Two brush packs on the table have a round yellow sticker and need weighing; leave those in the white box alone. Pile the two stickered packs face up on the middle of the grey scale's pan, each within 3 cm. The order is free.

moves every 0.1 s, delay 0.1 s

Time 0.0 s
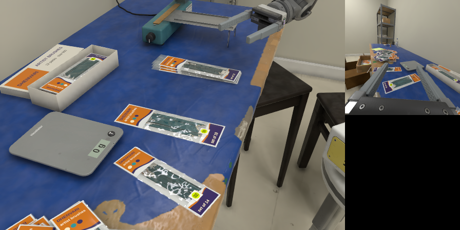C536 R538587447422507438437498578080e608510447

hold
R496500497501501498500
R489501492502501496500
R478503483504502492500
R466504475506504488500
R459504469508506485500
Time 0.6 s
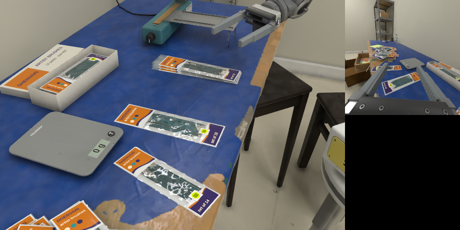C536 R531588442421517440440500580080e606506444

R458505468509506483500
R458505468509506483500
R457504468508506483500
R458505468508507483500
R460505468509507484500
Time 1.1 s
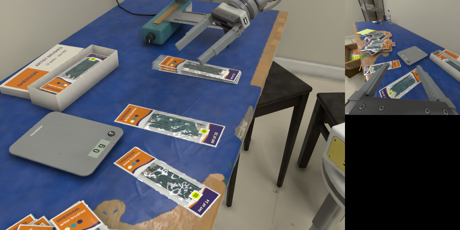C536 R508591425426549454449504586080e595493423

R460506467509508484500
R462507468508510485500
R467509467507512487500
R471511467507514488500
R477513469506516491500
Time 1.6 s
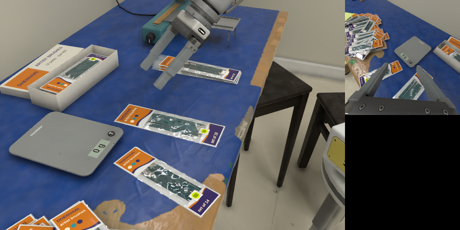C536 R488595406437573475467504594080e586488405

R483514471505518495500
R491514477504517497500e489504493
R497511486503512499500e496507517
R500508491502510500500e499510532
R501506492501509501500e498511528
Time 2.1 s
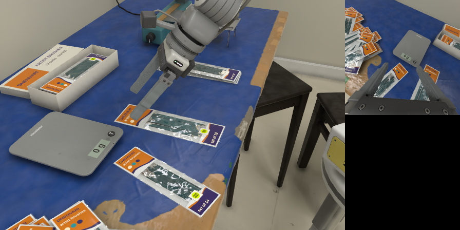C536 R482602394439579498493498600080e580489400

R502507490501510502500e494510518
R506512488501513504500
R509515487502516505500
R512516488502518507500
R513515488502518508500
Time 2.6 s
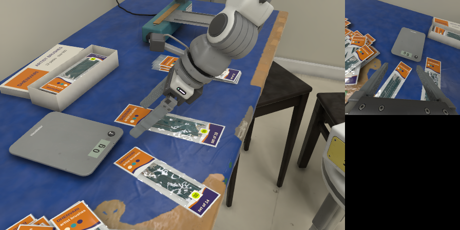C536 R485608388435575515518496598080e575496410

R514516488502518508500
R515516488502518507500
R516516489502518507500e467526486
R515520490502518507500e464532486
R513530491501516506500
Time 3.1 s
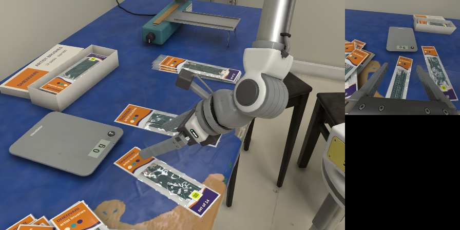C536 R493617382435565539550498587080e559507405

R509536493501512505500
R505531497501507503500
R502522500
R500510501
hold
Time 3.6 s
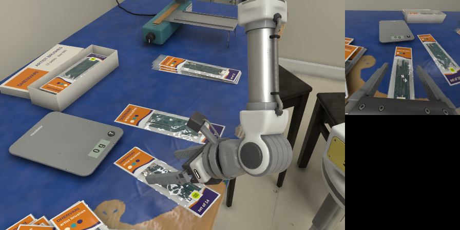C536 R497631380438560550563500578080e544525399

hold
R500507501
R500513502
R499515502
R499512501
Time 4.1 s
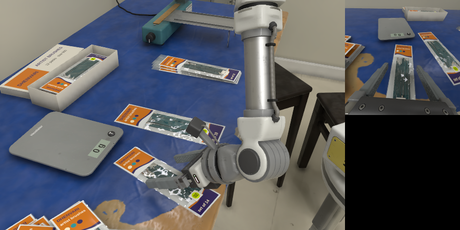C536 R496635380438560550563500578080e542528399

R500509500
R500506500
hold
R499503501
hold
R499503501500500500497
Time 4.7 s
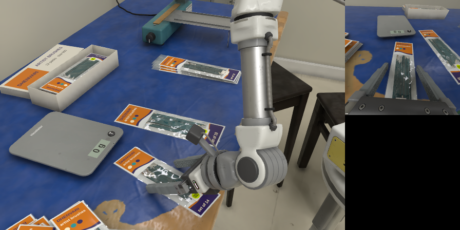C536 R496638380438560550563500578080e541531398

hold
R500503501499500499497
hold
R500503501500499500497
hold
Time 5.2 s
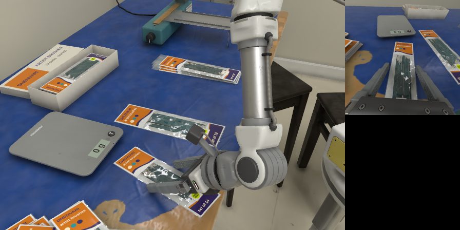C536 R496638380438560550563500578075e541531398

R499503501499500499497
hold
R499503501499500499497
hold
R500500501
R500495501500500500497
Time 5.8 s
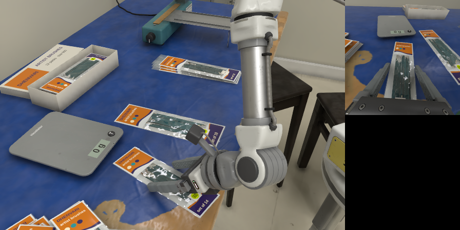C536 R496638380437560550562500578070e541531398

R500485500
R500475500
R500472500
R500478500
R500486500
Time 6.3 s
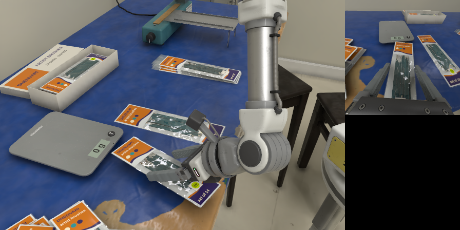C536 R496629380437560550562500578070e545523399

R500494500
hold
hold
hold
R492500503500497500500
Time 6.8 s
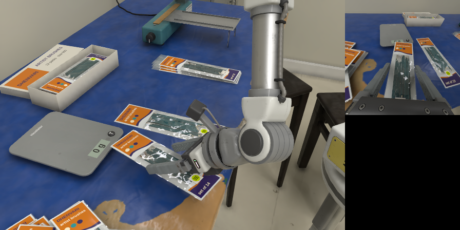C536 R496626380437560550562500578070e547520400

R483499506500493500500
R470497511500489500500
R458495514500484500500
R453495516500481500500
R452495516500480500500
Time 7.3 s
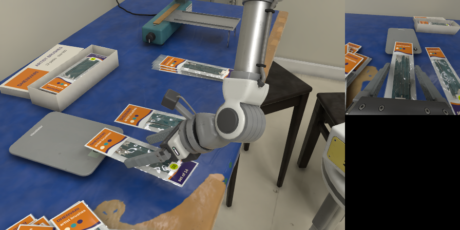C536 R481624385429560537546500589070e550518406

R453496516500480500500
R455496515499481500500
R458497515499480500500
R461497515500480500500
R465499514500480500500
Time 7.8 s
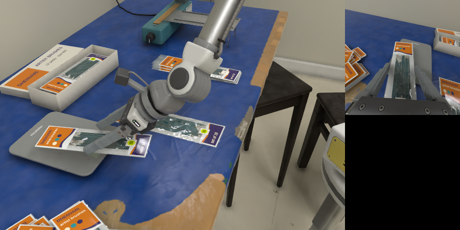C536 R457622393421561509512500599070e555520418

R468500514499480501500
R472501514499481501500
R475502514500480500500
R477502513500480500500
R480503513499481500500
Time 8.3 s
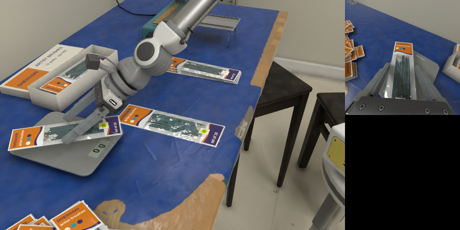C536 R441623401423561480475500597070e556532430

R481503513499481501500
R482506513500482501500
R488516509500487500500
R494525503500493500500
R498523502
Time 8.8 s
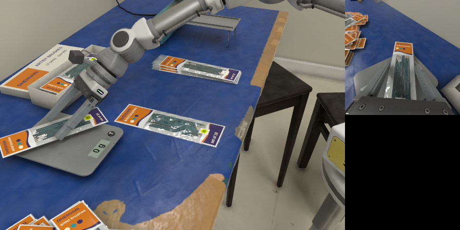C536 R433628406432561458448500585070e553551436

R499515501
R500507499
hold
hold
hold
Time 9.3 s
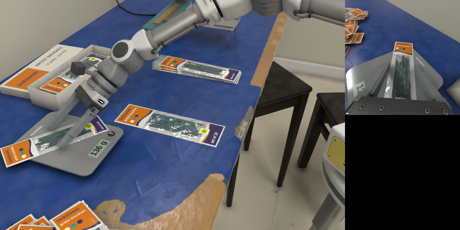C536 R432634407432560458447500585070e552558436

R500500500500500500510
hold
hold
hold
R500496501
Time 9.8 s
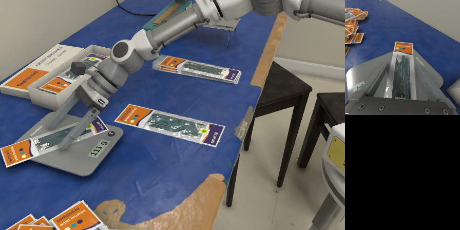C536 R432634407432560458447500585080e552558436

R501488501
R507476504499501500500
R517466509498503499500
R521467511495507499497
R518481505491511498500
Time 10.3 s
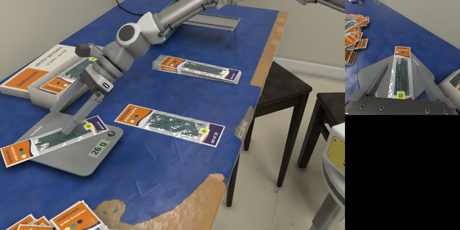C536 R437622410431560459450502587080e557549439

R514491502489513498497
R513493501488515498500
R514493502488515498497
R514493501488515497500
R514493502488515497497
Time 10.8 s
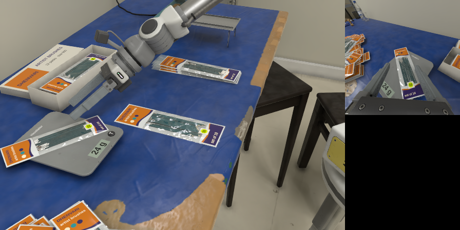C536 R445617411423554466475523594071e567541445

R513494501489515498500
R514494502489515498497
R514493501488515498500
R514494501488515498497e512496506
R513495501489515498500e511496505
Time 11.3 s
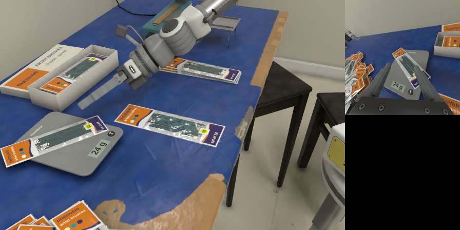C536 R453613412417552478503544590062e575539451

R513493502489515498497e512498506
R514494502488515497500
R515494502488515497497
R515494502488515498500
R515495502488515498497
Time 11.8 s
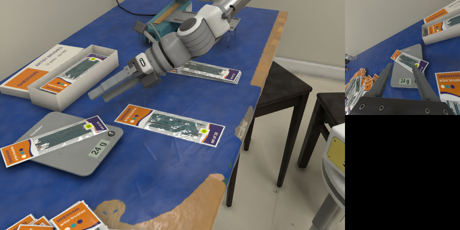C536 R461610413415552490529561573056e581537453

R517496502488515498500
R519498502489515498497
R523501504488515498500
R528504504487515499497
R533507506487514499500e524526516
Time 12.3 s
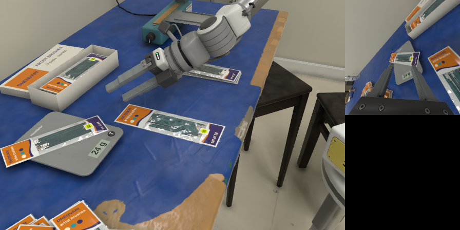C536 R472609414416554503549574546047e588540458

R537510507487514500497e533544521
R540513508487514500500e540563521
R544516508487514500497
R546518508486513501500e548566506
R546520508487513501497e552564502
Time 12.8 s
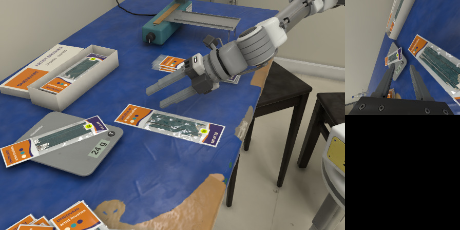C536 R494616418418556511557581513041e606564467

R543524509488512501500e548549495
R531526506491509500497
R516524503495504500500
R505517500499501500497
hold
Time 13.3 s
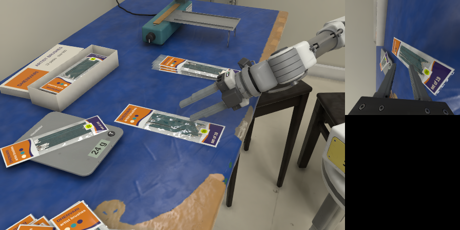C536 R510628421419557514556582490032e628588465

R500502500
hold
hold
R499507500
R499513500
R500513501
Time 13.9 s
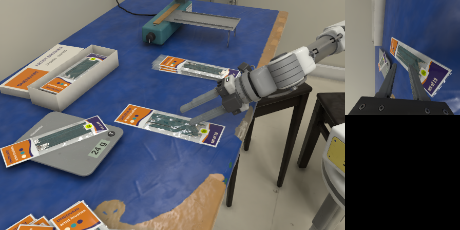C536 R510631421419557514556582490032e629591465

R501510501
R505505502500498500500
R512503504499496499500
R520503508499494499500
R527503512500493499500
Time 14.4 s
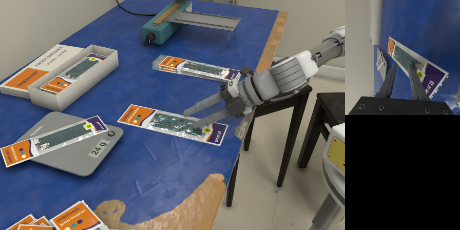C536 R513634423418557511556582492031e633591464

R530503513500492499500
R531503513500491499500
R530503513500491499500
R531503514500492499500
R531503514500492499500
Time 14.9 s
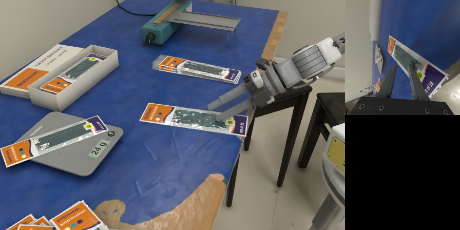C536 R529634429418557498557582502031e656575461

R529503513500492499500
R523503510500493499500
R517502508500495499500
R513497505500498500500
R513491504500500503500
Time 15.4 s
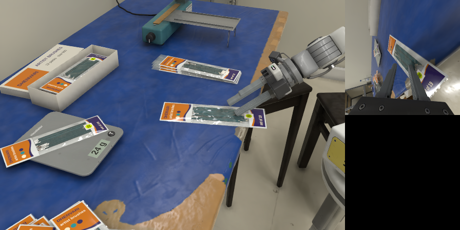C536 R541633435418556488556583508032e666557456

R522491504499500509500
R535496506498500514500
R543498508497500517500
R543499508497499518500e546522454
R537503507497499518500
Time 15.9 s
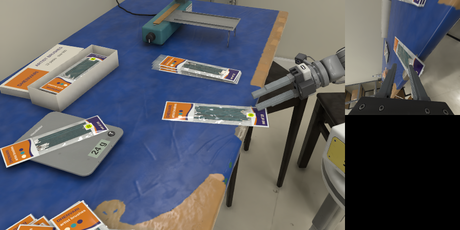C536 R557630438408537487537593505032e686561441

R529509505497500518500
R517516503498500518500
R508520501498500517500
R503518500498499512500
R501511500499500507500
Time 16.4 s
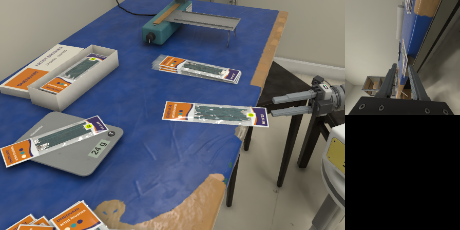C536 R569637440401505486505600501032e697583424

R500506500499500504500
hold
hold
hold
R495500499
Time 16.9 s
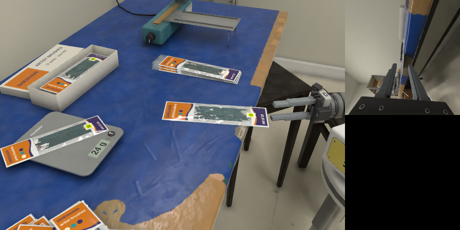C536 R569640440401500486500600500032e696590423

R489500498
R482499497e493511504
R478499496e491513505
R480500496e492512505
R486500498
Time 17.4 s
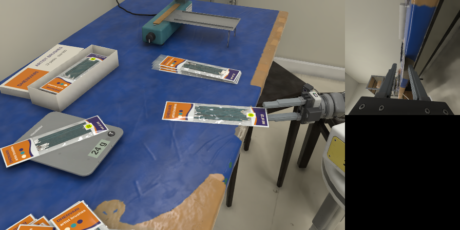C536 R561639438401500486500600500032e693594425

R493500499
hold
hold
R500500500500500500468
hold
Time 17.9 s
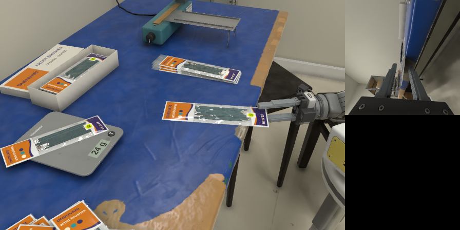C536 R558639438401500486500600500032e692596426

hold
hold
R500499500
R500494500
R500486500
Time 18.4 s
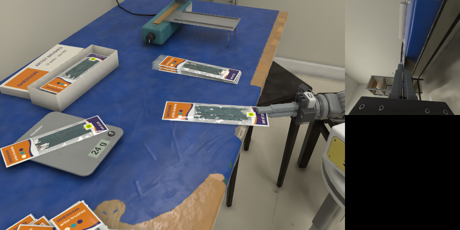C536 R558639438401499486499600500002e692596426

R500474500
R500466500
R500471500
R500481500
R500490500e503498497
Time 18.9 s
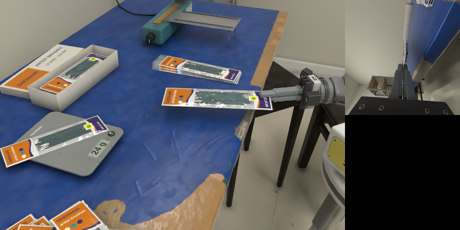C536 R558626438401500486500600500002e694587427

hold
hold
hold
R494496502501500499500
R485491505501499497500
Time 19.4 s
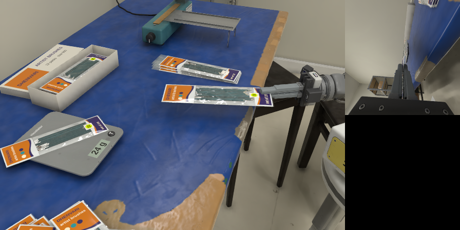C536 R558624438401500486500600500002e695586427

R473485508501497495500
R463481510501495493500
R455480510501494493500
R451482507501493494500
R449486504501492495500
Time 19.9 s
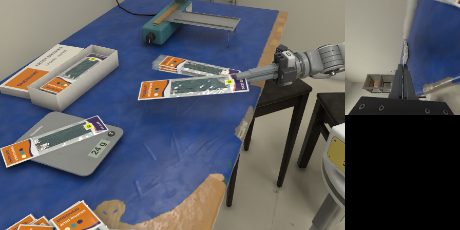C536 R539615442403511477511599502002e682576444

R448490501501492496500e445483536
R447494497500491497500e441489531
R447498494500490499500
R448502491499490500500
R448506489499490501500
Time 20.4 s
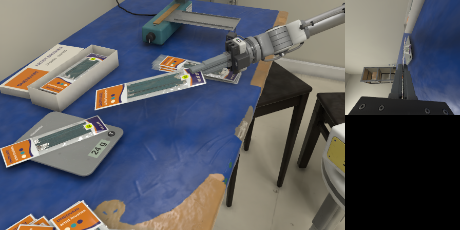C536 R510611441410517460516599506002e650567464

R449509487499489501500
R449510486498489502500
R449510486498489502500e436515499
R449510486499489502500e436517494
R449510486499489502500
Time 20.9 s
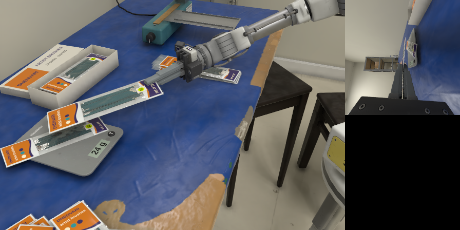C536 R483616434420513441512599506002e614571468

R451510486498490502500
R456512488499491502500
R463516490499492502500
R477517494
R491516499500499500500
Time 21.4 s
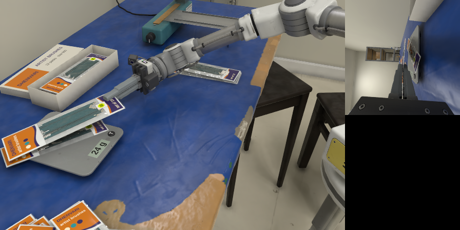C536 R459623427432509427507600505002e580580457

R499508502
R499503500
hold
hold
R500500501500500500540
R500500501500500500540
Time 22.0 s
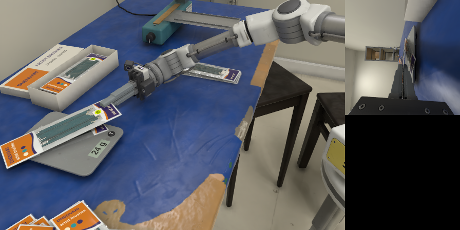C536 R458626426432509427508600506002e576583455

R500500500500500500540
R500500500500500500540
R500500500500500500540
R500500500500500500535
hold
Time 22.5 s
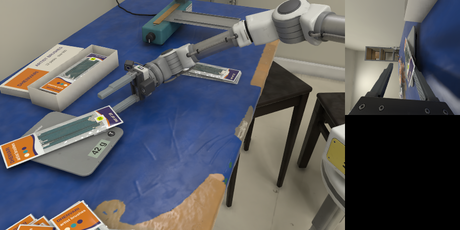C536 R458626427432509427508600506059e576583455

hold
hold
hold
R503500504
R509500509
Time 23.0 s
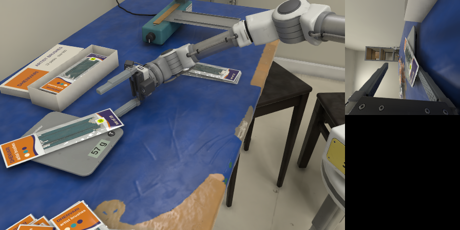C536 R458626427432509427508600506080e576583455

R516495517
R522487524
R523475525e524484513
R519463519
R513461513
